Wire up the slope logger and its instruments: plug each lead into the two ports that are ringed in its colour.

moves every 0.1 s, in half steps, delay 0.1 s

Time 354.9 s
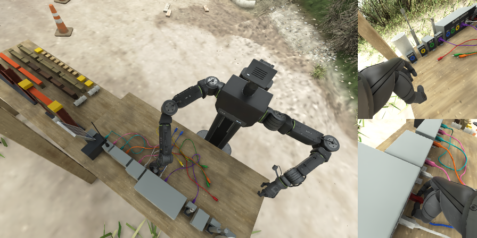C558 R485787320507587451427538556006t511527589i515552592m506538553r491536547l482535543e504709396 L640753292480596517563500578015t514480590i514441591m505464562r492466555l482467550e725705346

Rt502495501m500499505r500500503l501498502
Rt502498501r500499504l500499503
Rt502500501i500501500m500500505r500497504l501498504
Rm500500505r500498504l500499505
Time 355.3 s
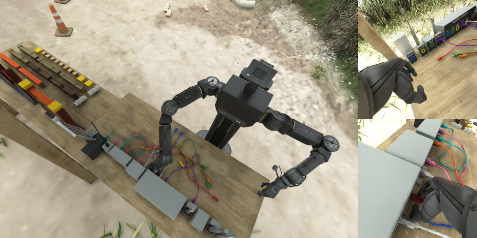C558 R485787319507587451427538556012t513522590i515557592m506537557r491535550l482533545e504709396 L640753292480596517563500578015t514480590i514441591m505464562r492466555l482467550e725705346

Ri500499500r500499504
hold
Rm499500502
R499498502m499500503r500500501
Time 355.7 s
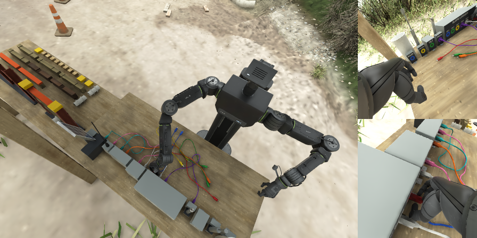C558 R485787320507587451427538556011t514523591i515556592m505537561r491534555l482532549e504709396 L640753292480596517563500578015t514480590i514441591m505464562r492466555l482467550e725705346

R502484504
R505468510m500500503
R514448523
R527434536500498500500t500497500i499503500m500500499
R550432543502492501500
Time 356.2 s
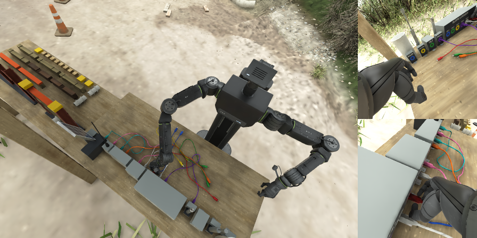C558 R486782321507587451427538556011t514523591i515556592m505536564r491534555l482532549e501705400 L640753292480596517563500578015t514480590i514441591m505464562r492466555l482467550e725705346

R571442540503482503500e480454535
R586462519505470507500
R593482493506460508500
R597496470508454509500
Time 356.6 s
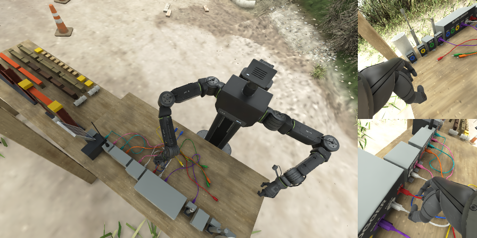C558 R497773326510587452420535549015t514520591i514559592m505537562r491534555l482532549e499699403 L640753293480596517563500578015t514480590i514441591m505464562r492466555l482467550e725706346

R598504460506452511500
R596508456505450510500e529498448
R596508456504450511500
R595508455502450510500
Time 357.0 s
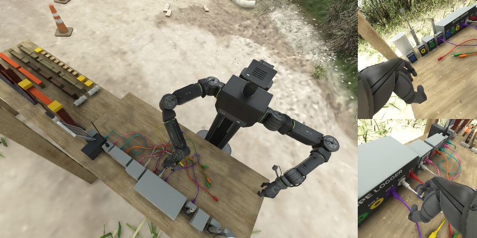C558 R511774321515590458410530531016t514520591i514559592m505537562r491534555l482532549e502699398 L640753292480596517563500578015t514480590i514441591m505464562r492466555l482467550e725706346

R596508453501450511500
R596508453501450511500e541504443
R595508455499450513500e544504446
R595508455499450513500e546502447
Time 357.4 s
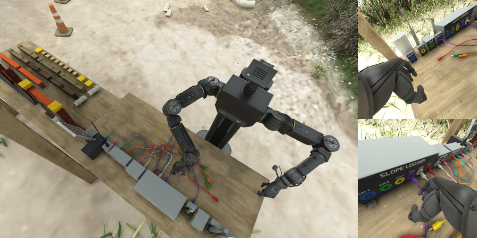C558 R526776314520591464403524505016t514520591i514559592m505537562r491534555l482532549e508700389 L640753292480596517563500578015t514480590i514441591m505464562r492466555l482467550e725705346

R595508455498450511500e547508448
R595508455498450511500e549506450
R595508455496450510500e546508453 Le498500499
R593506454495450512500e551510457
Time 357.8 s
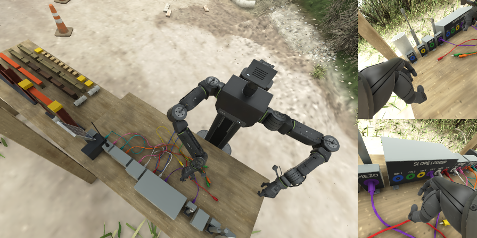C558 R543777306523593471404516475016t514520591i514559592m505537562r491534555l482532549e517701379 L640753292480596517563500578015t514480590i514441591m505464562r492466555l482467550e725706346

R595506455494450510500e547522461
R595508455494450510500e544534467 Le498496499
R595510455492450509500e545534470
R594506452492450509500e552526468 Le500492497
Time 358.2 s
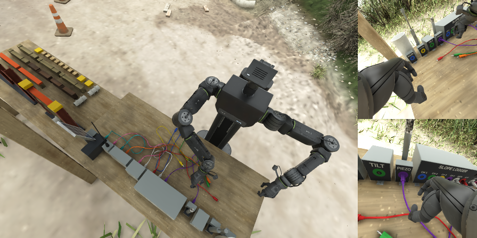C558 R558779298525594475414510450016t514520591i514559592m505537562r491534555l482532549e525704374 L640753292480596517563500578015t514480590i514441591m505464562r492466555l482467550e725706346

R592508455492452509500e554520468
R582506460491456508500e545526476
R570506468492462506500e534532485
R554504475493472505500e525536493
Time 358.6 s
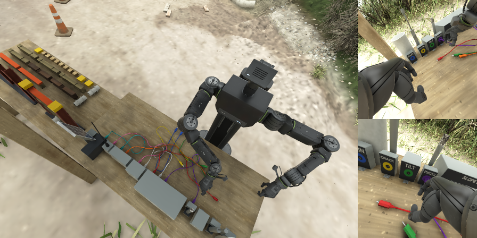C558 R572780291526594478429503429016t514520591i514559592m505537562r491534555l482532549e532708369 L640753292480596517563500578015t514480590i514441591m505464562r492466555l482467550e725706346

R538502483495480503500e521530494
R523500491496488502500e513520498
hold
hold
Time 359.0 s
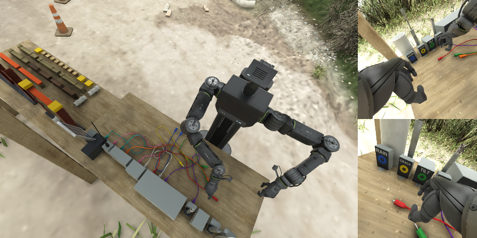C558 R579781288527594479438500422016t514520591i514559592m505537562r491534555l482532549e534712369 L640753292480596517563500578015t514480590i514441591m505464562r492466555l482467550e725705346

hold
hold
R507508495e511520499
R516518490500498500500e520538499
R530538481e540568500
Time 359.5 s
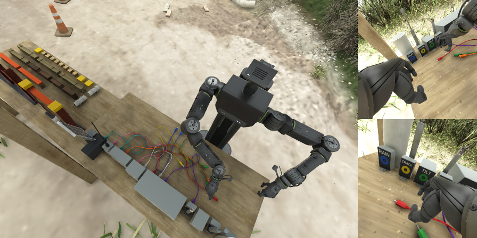C558 R579781288527594479438500421016t514520591i514559592m505537562r491534555l482532549e535714369 L640753292480596517563500578015t514480590i514441591m505464562r492466555l482467550e725705346

R535554475498498499500e552580501
R530558481e551580505
R516554490e539568510
R507544498e528556514
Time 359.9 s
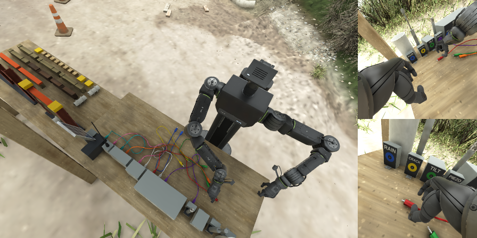C558 R584789284528594479439500421016t514520591i514559592m505537562r491534555l482532549e542726369 L640753292480596517563500578015t514480590i514441591m505464562r492466555l482467550e725705346

R502536501e522544511
R500528503e518536510
R500520503500500500500e513528509
R500512503e510522506
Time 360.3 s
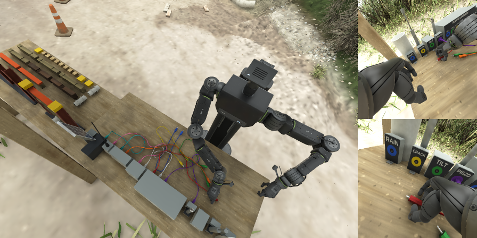C558 R585795284528594479439500421016t514520591i514559592m505537562r491534555l482532549e545732371 L640753292480596517563500578015t514480590i514441591m505464562r492466555l482467550e725705346

Re508518507
hold
hold
hold
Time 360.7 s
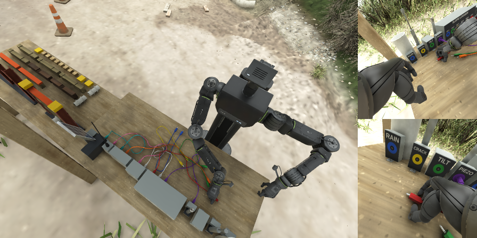C558 R585796284528594479439500421016t514520591i514559592m505537562r491534555l482532549e546734372 L640753292480596517563500578015t514480590i514441591m505464562r492466555l482467550e725705346

Rt500503500i500497500
Rt501505500i501495500
R499500502i501495500e505508504
Ri500495500e506510505
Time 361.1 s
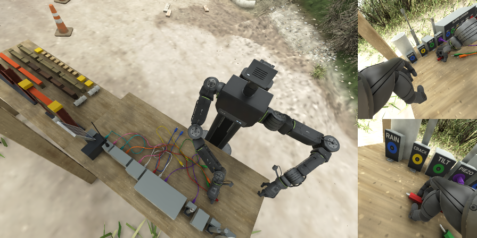C558 R585796284528594479439500421010t515524591i515555592m505537562r491534555l482532549e546734372 L640753292480596517563500578015t514480590i514441591m505464562r492466555l482467550e725705346

Ri500495500
Rt500501500i501495500
Rt500502500i501495500
Rt499499499i500499499
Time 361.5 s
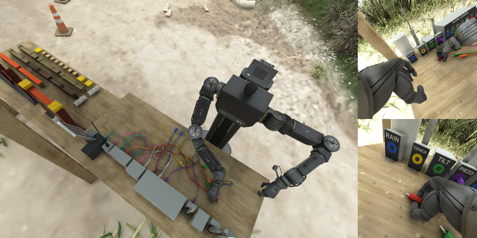C558 R585796283528594479439500421006t515525591i515551592m505536562r491534555l482532549e546735373 L640753292480596517563500578015t514480590i514441591m505464562r492466555l482467550e725705346

Rt500508496i501491495m500500499r500500499
Rt502518490i503484488m500500497r500500498l501501498
Rt503523486i505480485r500500497
Rm500500497l501501498
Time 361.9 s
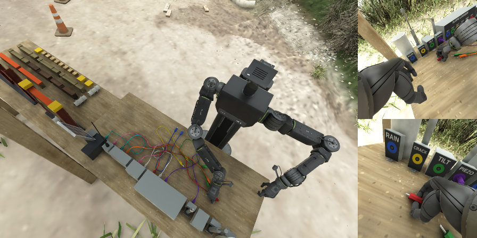C558 R585797283528594479439500421003t514527589i516549590m505537559r491534553l482533548e546735373 L640753292480596517563500578015t514480590i514441591m505464562r492466555l482467550e725705346

Rt503522487i504480486m500500497r500500498l501500498e503506503
Rr500500498l500500498
Rm500500497r500500498l500500498
hold
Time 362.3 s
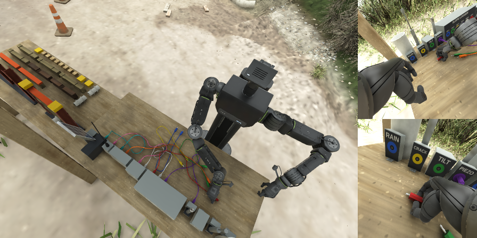C558 R585797283528594479439500421002t514528589i516549591m505537556r492534551l482533546e546736373 L640753292480596517563500578015t514480590i514441591m505464562r492466555l482467550e725705346

Rm501500498r500500498l500501498
hold
Rt504521487m500501498r500501498
hold
hold
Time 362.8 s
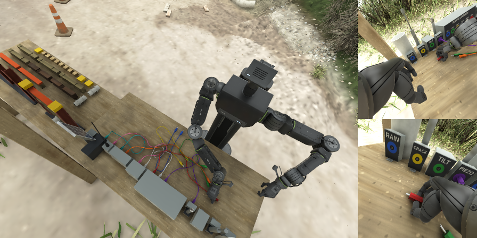C558 R585797283528594479439500421003t515528589i516549591m505537553r492534548l482534544e546736373 L640753292480596517563500578015t514480590i514441591m505464562r492466555l482467550e725705346

R500490503
R500480503r500501499l500501499
R500464503
R500454503
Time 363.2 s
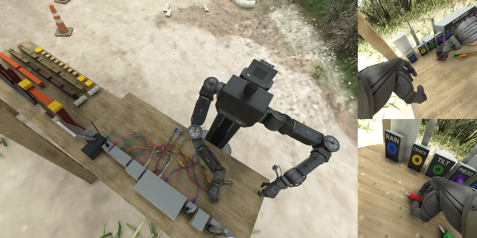C558 R585794283528594479439500421003t515528589i516549591m505538553r492535548l482535543e545736373 L640753292480596517563500578015t514480590i514441591m505464562r492466555l482467550e725705346

R499444504
R499440504
R499444504
R500454503
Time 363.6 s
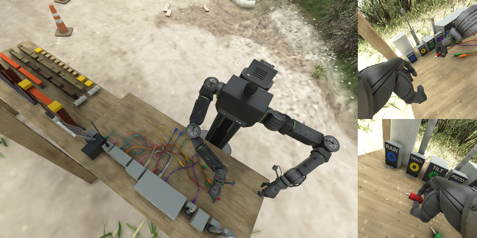C558 R585786284528594479439500421003t515528589i516549591m505538553r492535547l482535543e542732373 L640753292480596517563500578015t514480590i514441591m505464562r492466555l482467550e725705346

R500470503
hold
hold
hold
